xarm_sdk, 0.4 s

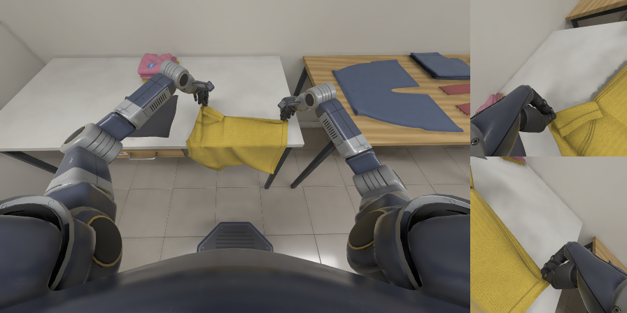R 612 -224 878, 0 0 -100, 98 21 0, 0, tips 15 42 124, 22 48 125, 6 50 126, -13 47 122, -27 49 109. L 670 139 907, 0 0 -100, -95 30 0, 0, tips 12 -47 122, 21 -46 124, 4 -54 127, -13 -47 121, -28 -49 110. Base. Head 0 60. Camera 101 0 1413, 50 0 -87, 0 -100 0
right.set_servo_cartesian([611.8, -223.8, 877.5, -180.0, 0.2, 102.3])
right.set_gripper_position(0)
right.move_thumb(14.8, 42.5, 124.4)
right.move_index(21.9, 47.9, 124.8)
right.move_middle(5.8, 50.4, 125.6)
right.move_ring(-12.6, 46.8, 122.0)
right.move_little(-27.1, 49.2, 109.1)
left.set_servo_cartesian([670.5, 138.5, 907.5, -179.9, 0.0, -107.6])
left.set_gripper_position(0)
left.move_thumb(11.9, -47.1, 122.5)
left.move_index(20.9, -45.6, 124.0)
left.move_middle(4.1, -54.2, 127.1)
left.move_ring(-12.5, -46.7, 121.2)
left.move_little(-28.1, -48.7, 109.6)
base.move(0.0, 0.0, 0.0)
head.move(-0.1, 60.1)

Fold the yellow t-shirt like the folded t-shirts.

right.set_servo_cartesian([611.0, -223.9, 878.1, -179.9, 0.2, 102.3])
right.set_gripper_position(5)
right.move_thumb(19.4, 77.3, 105.3)
right.move_index(18.2, 29.1, 114.9)
right.move_middle(5.1, 39.4, 119.6)
right.move_little(-27.0, 49.2, 109.1)
left.set_servo_cartesian([669.8, 138.6, 908.2, -179.8, 0.0, -107.5])
left.move_thumb(19.4, -75.8, 106.2)
left.move_index(18.4, -29.2, 115.0)
left.move_middle(4.7, -40.6, 119.6)
left.move_ring(-12.5, -47.4, 122.1)
left.move_little(-27.9, -49.6, 109.5)
base.move(4.0, 0.0, 0.0)
head.move(0.0, 59.9)
